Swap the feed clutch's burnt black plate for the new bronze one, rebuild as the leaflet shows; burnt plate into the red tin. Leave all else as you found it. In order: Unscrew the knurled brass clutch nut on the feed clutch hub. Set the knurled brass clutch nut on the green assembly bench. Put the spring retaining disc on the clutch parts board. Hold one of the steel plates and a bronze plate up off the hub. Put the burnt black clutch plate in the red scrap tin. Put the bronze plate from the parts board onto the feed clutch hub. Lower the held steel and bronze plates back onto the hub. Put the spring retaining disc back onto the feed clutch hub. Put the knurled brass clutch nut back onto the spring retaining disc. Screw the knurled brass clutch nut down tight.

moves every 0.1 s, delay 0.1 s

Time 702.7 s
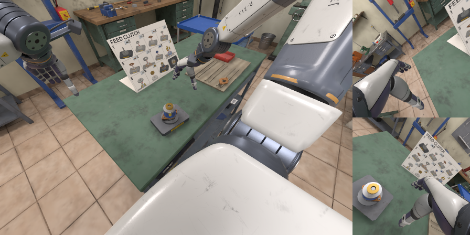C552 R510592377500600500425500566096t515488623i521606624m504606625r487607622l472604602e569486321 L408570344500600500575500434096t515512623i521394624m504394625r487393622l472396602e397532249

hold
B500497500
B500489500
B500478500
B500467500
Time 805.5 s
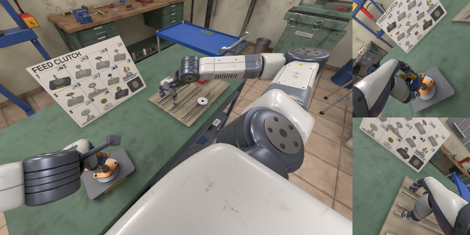C552 R494613373500600500428500569068t515505625i523588626m506588625r490540566l479539560e591553340 L435605291498600501562502422051t515486624i524421625m507420626r490457556l478458551e386524230

R555507521500498500500e532518459
R555507518500498500500e527517460
R556507515500498499500
R553506512500498499500
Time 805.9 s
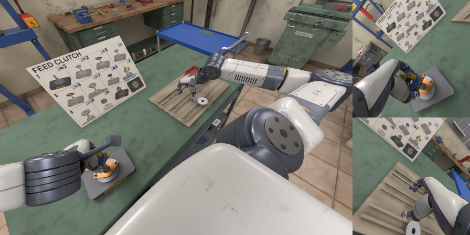C552 R516616381499600500426500567068t515505625i523588626m506588625r490540566l479539560e604561324 L435606291499600501561502421051t515486624i524421625m507420626r490457556l478458551e387524230

R549505509
R539504507500499500500e510507477
R527503504
R515502503501499500500 L500498500
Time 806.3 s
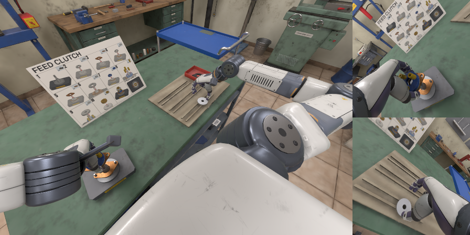C552 R535618385499600500425500566068t515505625i523588626m506588625r490540566l479539560e611564310 L435605291499600501561502421051t515486624i524421625m507420626r490457556l478458551e386524230

R507501501
R502500500
hold
hold
R500505499 L501502500499499501500
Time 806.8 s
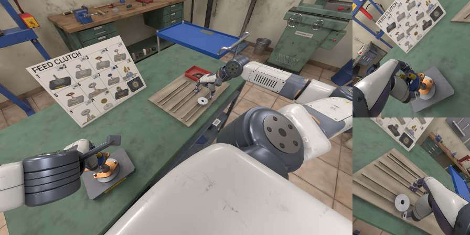C552 R537618385500600501425499566068t515505625i523588626m506588625r490540566l479539560e611564309 L435605291499600501561502421051t515486624i524421625m507420626r490457556l478458551e387524230

R500511499 L501507501498499502500
R501518499 L501517501
R501522499t500504500i500496500m500495500 L500524501e501515511
R500519499e499502502 L500524499e501515510
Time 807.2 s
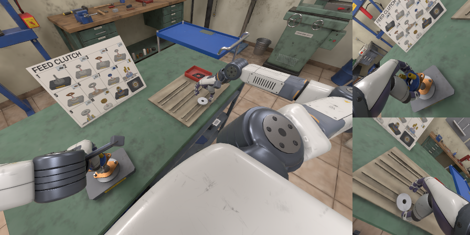C552 R537622385500600500425499566068t515505625i523588626m506588625r490540566l479539560e611564309 L435609292497600500562502422051t515486624i524421625m507420626r490457556l478458551e387526233

R500513500500500500500t500504500i500496500m500495500e499503502 L500516499e502511507
R500506500t500504500i500496500m500495500 L501508499e502506504
Rt500504500i500496500m500495500
Rt500504500i500495500m500495500
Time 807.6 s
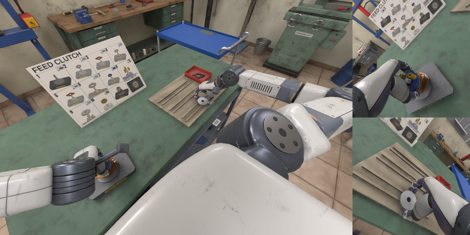C552 R537628384500600500425500566058t515510625i523583626m506582625r490540566l479539560e611564310 L436617291497600499562502422051t515486624i524421625m507420626r490457556l478458551e388531236

Rt500499500i500495500m500500499 L500498500
Rt500500499i501500500m500499500
Rt501512499i500496500m500494499r500500499l500500499
Rt502524497i499491499m500489498r500500497l500500497
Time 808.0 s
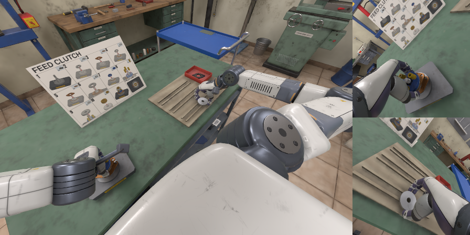C552 R537628384500600500425500566054t515511624i524580626m506579625r490540566l479539559e611564310 L436617291497600499562502422051t515486624i524421625m507420626r490457556l478458551e388531236

Rt502530495i498486498m499486496
Rr500500497l501500497
Rt502530494i499484497m500483496r500500497 L500499500500499500500
Rm500484496l501501498 L500501500
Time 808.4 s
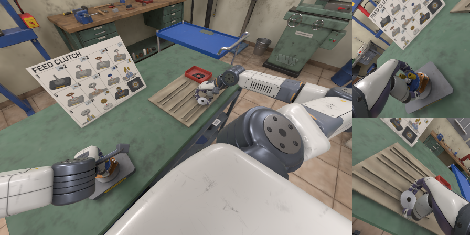C552 R537628384500600500425500566051t515513624i523579626m505578625r490540562l479539556e611564310 L436617291497600499562502422051t515486624i524421625m507420626r490457556l478458551e388531236

Rr500500497l500500498 L500503500500499500500
L500504500
Rr500501497l500500498 L500504500t503470493
L500504500
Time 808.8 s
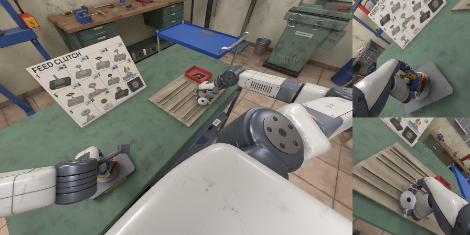C552 R537628384500600500425500566051t515513625i524578625m506578625r490540559l479540554e611564310 L435619292497600499563501422051t515487624i524421625m507421626r490457556l478458551e388532237

L500504500
Rm500485496r500501498l500501499 L500505500
L500505500
L500505500
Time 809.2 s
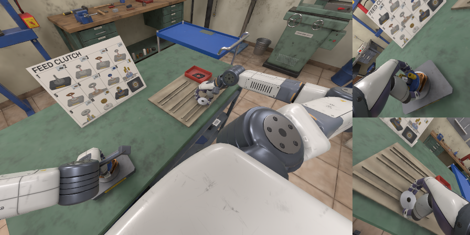C552 R537628384500600500425500566051t515512625i524578625m506578625r490541557l479541552e611564310 L435621292497600499563501422051t515486624i524421625m507421626r490457556l478458551e388534237

Rt501531493r499501499l500501499 L500504500
L500504500e499509500
Le497509498
L500500500
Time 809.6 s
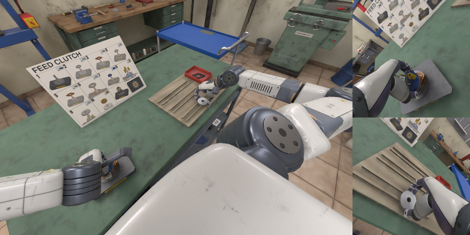C552 R537628384500600500425500566051t514513624i524578625m506578625r490542556l478542551e611564310 L435623291497600499563501422050t515486624i524421625m507421626r490457556l478458551e387537238

hold
L500500500
hold
R500499500 L500501500t502477496i498511498m500510497
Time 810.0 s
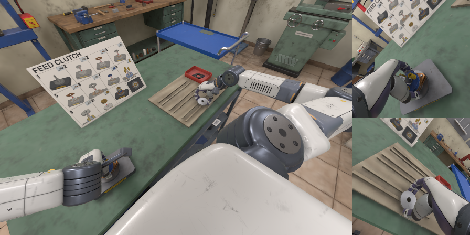C552 R537628384500600500425500566051t514513624i524578625m506578625r490542556l478542551e611564310 L435624292497600499563502422050t515486624i524421625m507421626r490457556l478458551e387538237

R500494500 Lt501492499i499504499m500504499
R498488499 Lt500501500i500499500m500499500
R488483498 Lt500503500i500497500m500497500
R476482497e495499512 Lt500504500i500495500m500495500
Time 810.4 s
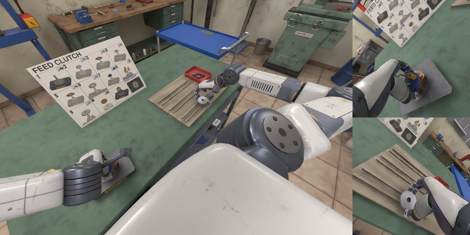C552 R537625384500600500425499566051t514513624i524578625m506578625r490542556l478542551e611564310 L435624292497600499563502422054t515489624i524420625m506419625r490457556l478458551e387539237

R461485494500501500500t503530494i498485498r500501500e490497522 Lt500508500i500491500m500491500r500502503l501502502
R451490491500502500500e485496530 L500499500t500506500i500494500m500495500r500501503l500501503
R445492488500502500500 L500494500t500502500i500498500r500502507l501502505
R444493485500502500500 L500487500r500500504l500501503
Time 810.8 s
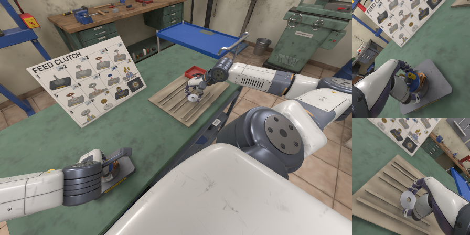C552 R520620381500600500426500567051t515513625i524578626m506578625r490543556l478542551e607562318 L435623292497600499563502422069t515495624i524412625m507412625r490458559l478459553e387538237

R445492482500502500500 L500477500r500500504l501502503
R445492480500502500500 L500469500t500499500r500500502l500501503e501476492
R446492477500503500500 L500462499e501471489
R448492474 L498461500r500500502e501471486
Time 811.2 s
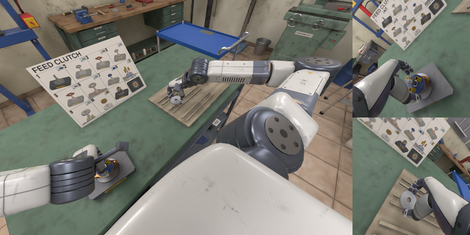C552 R497616374500600500428500569051t515513625i524578626m506578625r490543556l478542551e597557334 L435613292497600500563502422067t515494624i524413625m507412625r490459564l479461558e387533235

R450492471500502501500 L492469500500498500500r500500502l500500501
R451492469500503501500 L483479499500496500500t500494500i500506500m500506500r500501502
R453492466500503500500 L469492498500493499500t500490500m500511500
R455492463499502500500 L457502498500490499500t500495500i500506500m500505500
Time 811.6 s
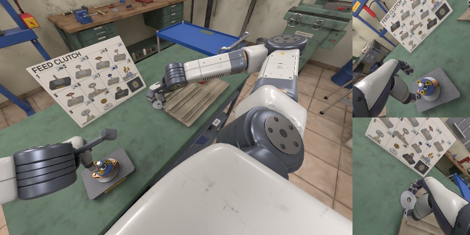C552 R474613360500600501431499572051t515513625i524578626m506578625r490543556l478542551e573547353 L429601291497600499567502426057t515489624i524417625m507418626r490460566l478461559e384524226

R457492460499502500500 L449511498500489499500t500496500i500505500m500505500
R460492458500502500500 L447516498500488499500t500499500i500501500e488511474
R463492455500502500500 L446520497500488500500t500489499i500504500m500507499r500500498l501499499e489513476
R466492453500503500500 L448523497501488500500t500497500i500502500m500502499r500500499l501500500e491515480
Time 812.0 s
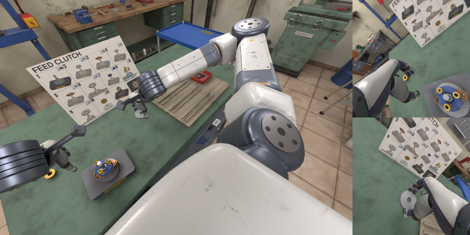C552 R460610346500600500432499574051t515513625i524578626m506578625r490543556l478542551e555542360 L410606291499600499577500436049t515486624i524421625m507422626r490460566l478461559e380527217

R468492451 L449525497501488500500t501487498i500509499m500506498r500500498l500500499e492517483
R470492449500502500500 L449525498501489500500t500503500i500500501m500497500r500500501l500500501e493516485
R473493448500502500500 L453523498501490500500i500498501m500497501
R476494447499502500500e431493485 L459520497500491500500t499507501
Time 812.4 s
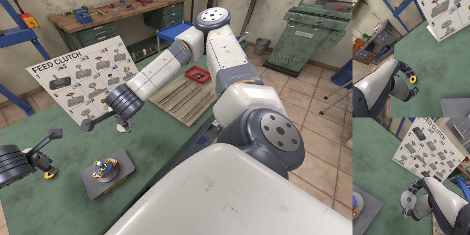C552 R447607326499600501435499576051t515513625i524578626m506578625r490543556l478542551e527537362 L389616290499600499586500449038t516479624i524425626m507425624r490460565l479461559e377533210

R479495446499502500500e433493479 L471514498500493500500
R482497445500502500500 L482509499501495500500
R486499449500502500500 L492504500
R488499455
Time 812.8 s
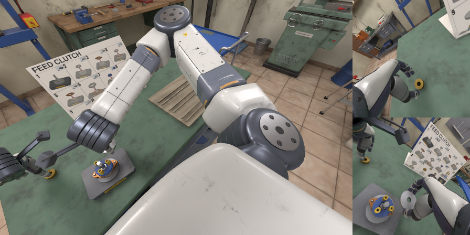C552 R439605304500600500437499578051t515513625i524578626m506578625r490543556l478542551e499535354 L379622289500600500591500457046t515483624i524423626m507423625r490460566l479461560e376538207

R492500467
R496500479
R499500491
R500499498500501500500
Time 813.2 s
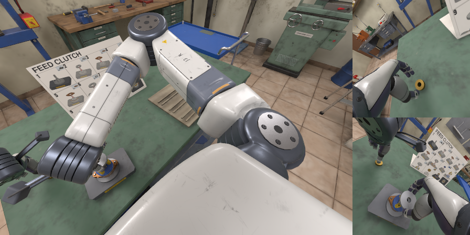C552 R436605292500600500438500578051t515513625i524578626m506578625r490543556l478542551e484537346 L378622289500600500591500458046t515484624i524423626m507423625r490460566l479461560e376538207

R500500500
hold
hold
R500501501
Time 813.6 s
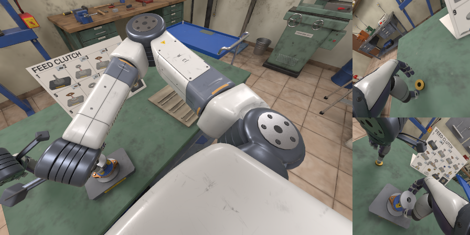C552 R435605291500600500439500579051t515513625i524578626m506578625r490543556l478542551e483537345 L378622289500600500591500458046t515484624i524423626m507423625r490460566l479461560e376538207

R499503501e500498500
R499505501
R499505501
R500506501
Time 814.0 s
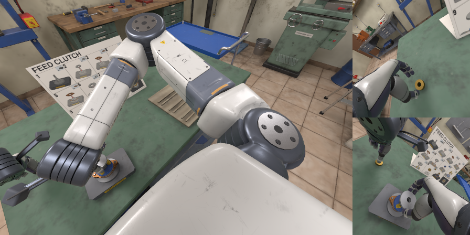C552 R435607292500600500438500579051t515513625i524578626m506578625r490543556l478542551e483537345 L378622289500600500591500458046t515484624i524423626m507423625r490460566l479461560e376538207

R500506500
R500506500
R500506500
R500506500
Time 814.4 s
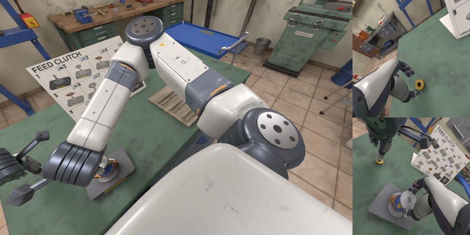C552 R435609292500600500439500579051t515513625i524578626m506578625r490543556l478542551e482538345 L378622289500600500591500458046t515484624i524423626m507423625r490460566l479461560e376538207

R500506500
R500504500
hold
hold
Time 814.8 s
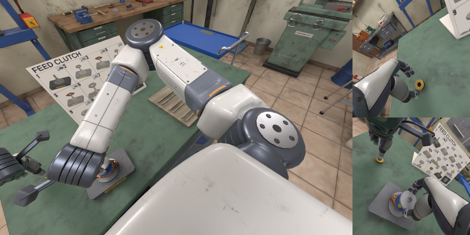C552 R435611292500600500439500579051t515513625i524578626m506578625r490543556l478542551e482540345 L378622289500600500591500458046t515484624i524423626m507423625r490460566l479461560e376538207

Rt502523496i498488498m501488497 L500505500
Rt501508499i499496499m500496499 L500511500
Rt500499500i500501500m500501500 L501519500
R500499500t500497500i500503500m499503500 L501523500t500494500i500507499m500505500e500511507
R500494500t500496500i500505500m500505500 L500521500
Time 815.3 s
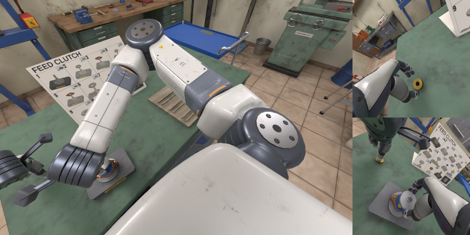C552 R435611292500600500439500579053t515511624i524579625m506578625r490543556l478542551e482540345 L379626289500600500591500458046t515484624i524423626m507423625r490460566l479461560e375541208

R500488500t500492500i500510500m500511500r500498504l501498502 L499514500t500494500i500506500m500505500
R500478502t500495500i500507500m500508500r500499503l501497503 L500507500t500496500i500504500m500505500
R501471506t500498500r500498507l500498505e512480505 Lt500499500i500504500m500505500
R503474519l500499504 Lt500501500i500501500m500505500
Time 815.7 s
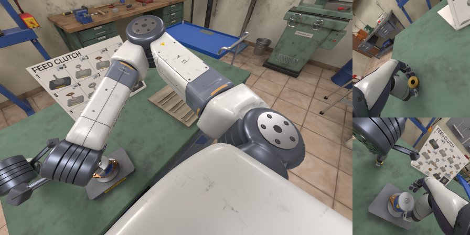C552 R435606292499600500439499579070t515504625i524588626m506588625r490541559l479540553e483537346 L379632289500600500591500458033t515477624i524430625m507429625r490460566l479461560e376544210

R504481533t500501500r500500504 Lt500499500m500501500
R506487545r500500502l501500502 Lt501492498i500503499m500502499r500500499l500500499
R506488553r500500502l501500502 Lt501485497i499506499m500504498r500500497l500500497
R507488556e556496521 Ll501500497
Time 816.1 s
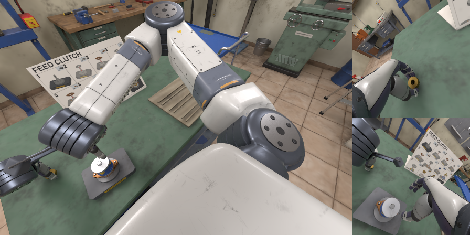C552 R437597304500600500439500579069t515505624i524589626m506589625r490541564l478539557e496532353 L379632290500600500591500458031t515478624i524431625m507432625r490460566l479461559e376544210

R507488556l500500502e554497516 Lt501488498i499506499m499506498r500500497
R507488555r500500501e553500513 Li499507498r500500497l501499498
R507489555e547503508 Ll500500498
R506489556 Lr500500497l500500498
